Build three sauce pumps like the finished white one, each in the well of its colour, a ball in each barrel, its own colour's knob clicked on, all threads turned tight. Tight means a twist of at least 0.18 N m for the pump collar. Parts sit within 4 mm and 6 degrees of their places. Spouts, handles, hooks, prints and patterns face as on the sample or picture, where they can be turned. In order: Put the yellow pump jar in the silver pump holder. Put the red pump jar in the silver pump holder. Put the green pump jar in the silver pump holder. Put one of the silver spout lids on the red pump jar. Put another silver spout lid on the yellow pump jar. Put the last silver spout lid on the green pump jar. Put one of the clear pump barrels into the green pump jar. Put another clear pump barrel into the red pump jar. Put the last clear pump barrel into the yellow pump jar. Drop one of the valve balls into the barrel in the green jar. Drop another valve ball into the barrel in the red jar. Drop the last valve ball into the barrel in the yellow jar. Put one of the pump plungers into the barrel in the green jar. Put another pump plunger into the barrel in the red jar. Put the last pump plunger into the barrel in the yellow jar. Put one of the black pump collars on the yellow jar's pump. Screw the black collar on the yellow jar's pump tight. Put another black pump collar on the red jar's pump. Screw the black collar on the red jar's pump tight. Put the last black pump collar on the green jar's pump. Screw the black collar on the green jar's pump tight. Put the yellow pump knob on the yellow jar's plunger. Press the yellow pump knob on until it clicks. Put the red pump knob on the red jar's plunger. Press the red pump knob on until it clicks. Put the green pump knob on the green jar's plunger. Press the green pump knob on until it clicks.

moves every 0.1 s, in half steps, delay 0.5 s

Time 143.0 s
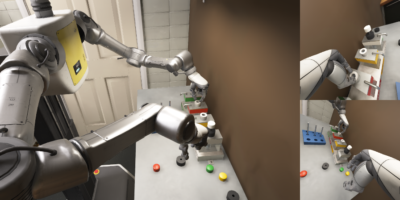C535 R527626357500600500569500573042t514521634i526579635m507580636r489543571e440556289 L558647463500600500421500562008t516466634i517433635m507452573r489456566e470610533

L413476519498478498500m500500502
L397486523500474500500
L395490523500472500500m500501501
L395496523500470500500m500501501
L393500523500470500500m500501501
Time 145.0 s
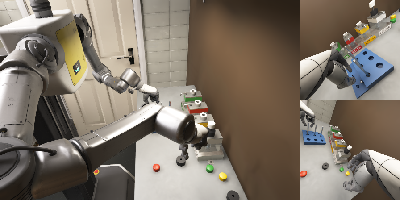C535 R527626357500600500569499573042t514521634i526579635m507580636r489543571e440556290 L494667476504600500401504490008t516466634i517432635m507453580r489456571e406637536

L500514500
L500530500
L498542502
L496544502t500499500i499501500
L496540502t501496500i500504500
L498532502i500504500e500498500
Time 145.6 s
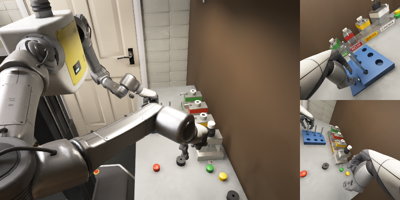C535 R527626358500600500569500573042t514521634i526579635m507580636r489543571e440556290 L493670476505600501401505488008t516466634i517432635m507453580r489456571e405637535

L500518502t501496500i501505500
Lt501497500i501505500
Lt500498499i500502499
Lt501494498i501506498m500500497r500500497
L498494502
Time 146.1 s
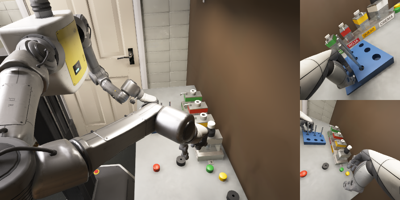C535 R527626358500600500569500573042t514521634i526579635m507580636r489543571e440556290 L493681476505600501401505488004t516464634i517434635m507453580r489456571e403637534

L498466502t501493498m500500496r500500497
L500434502500504500500t501493498m500500497r500500497
L502406500500514500500t501493498m500500497r500500497e537490521
L506392496500524502500m500500497r500500497e555484530
L514386492500528502500t501494499m500500497r500499497e573482528
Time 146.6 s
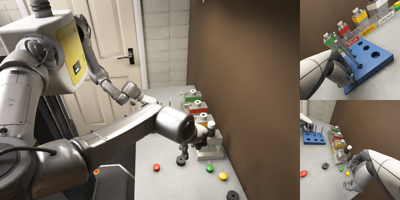C535 R527626358500600500569500573042t514521634i526579635m507580636r489543571e440556290 L494682476505600501401505488002t516463634i517437635m507453579r489456570e403637535

L522388487500528502500e587480519
L535394479502530502500i501506498m500500497r500499498
L547404471500530502500
L561418462500528502500
L571434454500528502500i500505498m500499499r500499499
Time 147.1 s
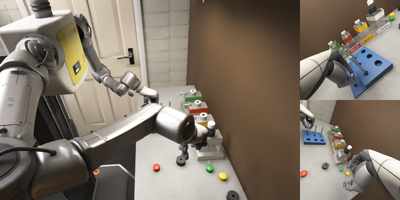C535 R527626358500600500569499573042t514521634i526579635m507580636r489543571e440556290 L495662475504600500400504500001t516462634i518437635m507453574r489456565e413635540

L582452449500528502500t501496499i500503499m500499501r500500501
L588470447500528500500m500500502
L592486443498530500500t501495499i500504499
L594498443498530500500t501494498i500506498
L594508443498528500500t501493498i501507498m500500499
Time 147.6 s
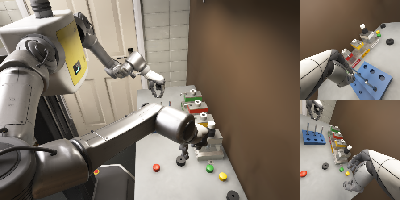C535 R527626358500600500569500573042t514521634i526579635m507580636r489543571e440556290 L507638467503600500403503525001t516463634i518437635m507453570r489455562e440628538

L594512441500528500500r500499499
L596516441500530500500m500499498
L594522443498530498500
L588532447498528498500
L575540454498524498500
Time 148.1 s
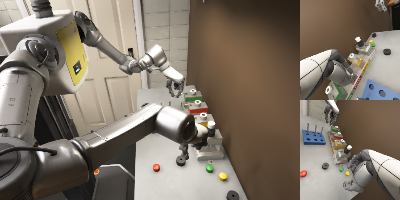C535 R527626358500600500569500573042t514521634i526579635m507580636r489543571e440556289 L530633452501600500413501549001t516462634i517437635m507453572r489455563e463618530

L549546473498516498500
L522546491498508498500
L504530500498504498500
L498512504
Lt501496499i501505499
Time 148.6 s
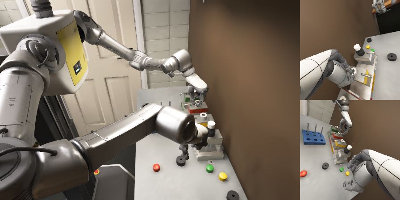C535 R528626357500600500569500573042t514521634i526579635m507580636r489543571e440556289 L554639437499600501429499570002t517462634i517437635m507451570r489454562e479607516

Li500504499m500501502r500501501
Lt500497499i500503499m500501501
Lt500499500i500501500m500499500r500500501
L496498502500498500500t500501500i500500499m500499499r500499499
hold
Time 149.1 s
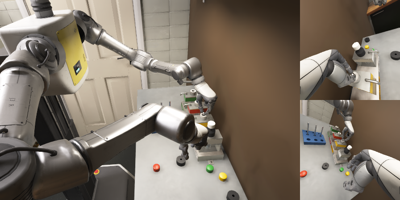C535 R527626358500600500569500573042t514521634i526579635m507580636r489543571e440556289 L559646434500600500434500575002t517462634i517437635m507451570r489454562e480607514

Lt500501500i500499500
Li500498500
Lt500503500i500496500m500500502r500501504
Lm500503505r500501505
Li499497500m500502505r500501506
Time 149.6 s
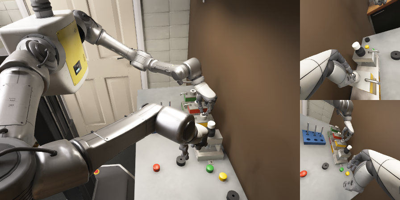C535 R527626357500600500569500573042t514521634i526579635m507580636r489543571e440556289 L559647434500600500433500574004t516463634i517436635m507451570r489454563e479607514

Lt500501500m500500503r500501505
L498496504t500501500m500500502r500501504
L498492504m499500502
L498488502m499500502
L498490502m500500502
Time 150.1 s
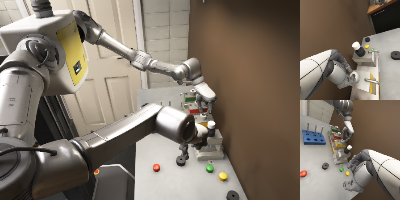C535 R527626357500600500569500573042t514521634i526579635m507580636r489543571e440556289 L559647434500600500433500574007t516466634i517433635m507453574r490455566e479607514

Lm500500502
Lm500500503
hold
hold
Lt499506501i499493502
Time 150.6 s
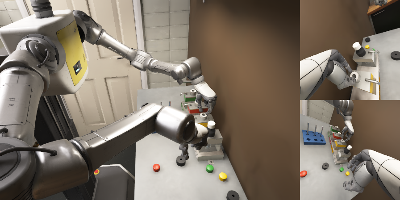C535 R527626358500600500569500573042t514521634i526579635m507580636r489543571e440556289 L559645434500600500433500574008t516467634i516431635m507453577r490456571e480607514

Lt497519503i499478503
Lt494533501i499465500
Lt495535498i501466497
Lt496525496i501478496
Li501491498
hold
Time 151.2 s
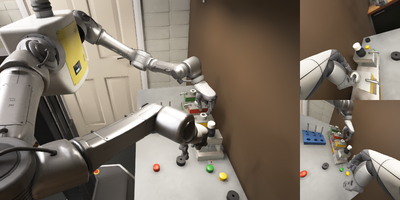C535 R527626358500600500569500573042t514521634i526579635m507580636r489543571e440556289 L559645434500600500433500574020t514474636i516422637m507453580r490456571e480607514

hold
L492498508
L484498513t500497501i500502501
L477498521t501494501i500505501
L471496523t502491501i500508501
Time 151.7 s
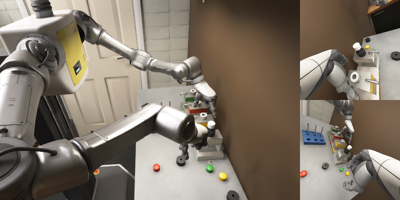C535 R527626358500600500569500573042t514521634i526579635m507580636r489543571e440556289 L559645434500600500433500574073t509510633i516388634m507453580r490456571e480607514

L467498529t502490500i500509500
L465498531t502491500i500509500
L463498533t502491499i500510499
L463498533t502490495i500510495
L463500533t503490492i500511492
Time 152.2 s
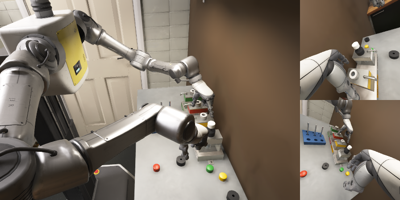C535 R527626358500600500569499573042t514521634i526579635m507580636r489543571e440556289 L555645438500600500433500574064t510504634i516394635m507453580r490456571e477609518

L463500533t503490490i500510490
L463500533t502491493i500509493
L463498533t502491496i501509496
L463498533t501493498i501510499
L463498533i501510500
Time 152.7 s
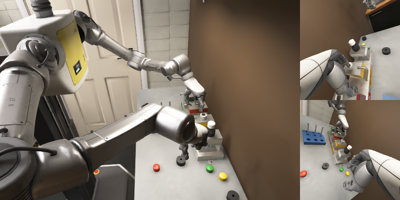C535 R527626358500600500569499573042t514521634i526579635m507580636r489543571e440556289 L546645445500600500433500574039t513487630i517411631m507453580r490456571e471612527

L463500533t500497500i500505500e479498535
L465500533t501497500i501505500e477498535
L465500533t501494500
L463500531500502500500t500496500
L463502533t501496500i500501500
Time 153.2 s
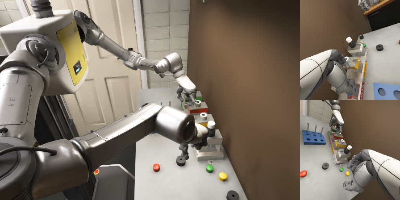C535 R527626358500600500569499573042t514521634i526579635m507580636r489543571e440556289 L537645453500600500433500574019t515475622i518427624m507453580r490456571e463615536

L463502533t500499500i500502499
L465504533t500496499i500505498m500500497r500500498
L465506531t500498500i499500500m500499500r500501500
L469506527t500498500i500501500m500499500
L475508521t500500501i500497501m500500502r500500501
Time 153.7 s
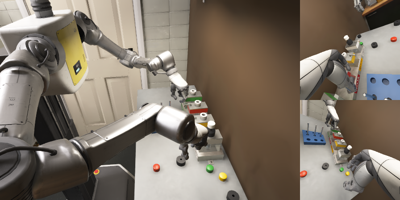C535 R527626358500600500569499573042t514521634i526579635m507580636r489543571e440556289 L528646461501600500433500575011t516469622i519432624m507453580r490456571e456615545

L482510515m500500501
L488512510
L494506506
hold
hold
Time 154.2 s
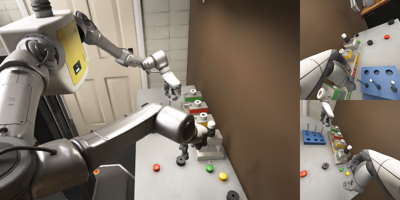C535 R527626358500600500569500573042t514521634i526579635m507580636r489543571e440556289 L521647468501600500433500575008t517467622i518433623m507453580r490457571e448615552

hold
L498514502
L498530502t501498500i500501500
L498536502t501495500i500505500
L498530502t501495500
L498518502t501495500i500505500
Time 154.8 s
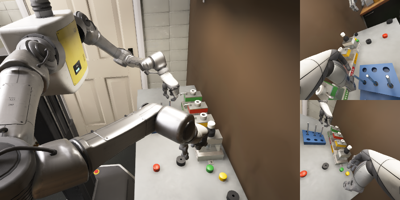C535 R527626358500600500569500573042t514521634i526579635m507580636r489543571e440556289 L519649469500600500433500575009t517467623i519431624m507453580r490456571e446616553

Lt501494500i501505500
Lt501495500i501505500
Lt501495500i501505500
Lt500496498i500504498m500500499
Lt501492496i501508495m500500497r500500497
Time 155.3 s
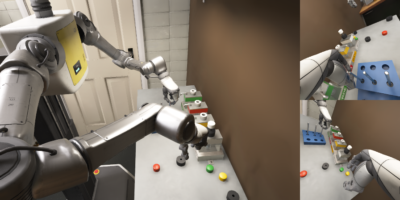C535 R527626358500600500569500573042t514521634i526579635m507580636r489543571e440556289 L520656470500600500433500575001t518462623i519436624m507453580r490456571e443618552

L498494502t501488494i502511493m500500496
L498470502t501488495r500500497
L500440502t501488496i502511495m500500497r500500497
L504414508494500494500t501488496m500500497r500500497
L511402518488500490500t501488496m500500497r500500497
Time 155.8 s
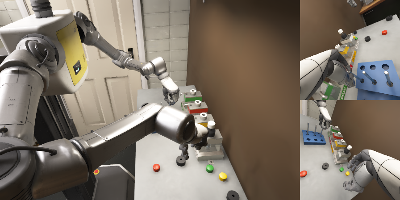C535 R527626358500600500569500573042t514521634i526579635m507580636r489543571e440556289 L520656470500600500433500575000t518458622i519439624m507453579r490456570e443618552

L525404535484500488500t501489495i502511494m500500497r500500497
L540414549484500486500t501489495m500500497r500499497
L552430562482500485500t501489495m500500497r500499497
L560442568483500483500t501489496m500500497
L564454572483500483500t501489496m500499497r499499498
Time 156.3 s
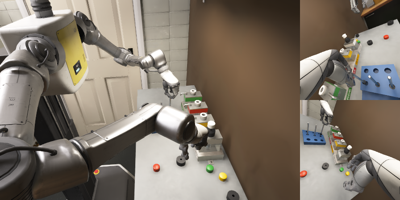C535 R527626357500600500569499573042t514521634i526579635m507580636r489543571e440556290 L521641471504600496433506574000t518457622i519439624m507453574r490456565e446613556

L566460574483500483500
L566466574482498485500e497476522
L562474570484498486500e500482514
L544492551488500488500
L527508533492500492500
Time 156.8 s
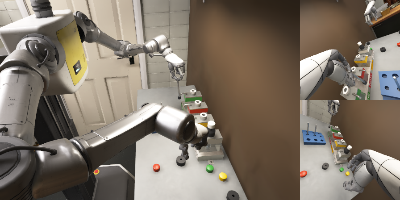C535 R527626358500600500569500573042t514521634i526579635m507580636r489543571e440556289 L535623485517597482436525572000t518457622i520439624m507453569r489455561e445603566

L510510514
hold
L498498500
hold
L498500500
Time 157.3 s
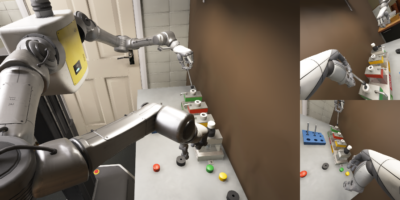C535 R527626358500600500569500573042t514521634i526579635m507580636r489543571e440556289 L550619499527592470439540568000t518457622i520439624m507452568r489454560e444599570

L500508500
L502518498502500498500
L500518500
L498512502
L496504504
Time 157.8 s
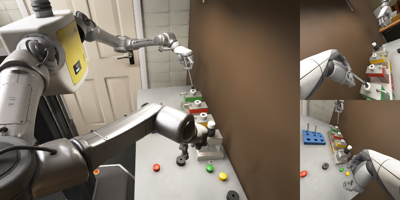C535 R527626358500600500569500573042t514521634i526579635m507580636r489543571e440556289 L550620500528591470439541568000t518457622i520439624m507452568r489454560e444599570

L494502504
L494500504
L494498504
L496496502500500502500
L498496500504500504500
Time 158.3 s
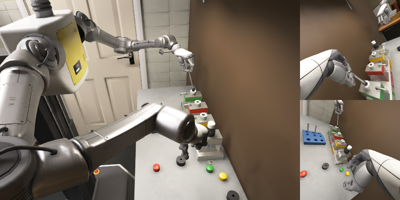C535 R527626358500600500569500573042t514521634i526579635m507580636r489543571e440556289 L551624500528591471439541568000t518457622i520439624m507452568r489454560e444600569

L506494492510500508500
L512494484516500512500
L517494479519500517500
L519494477519500519500
L519494477519500517500
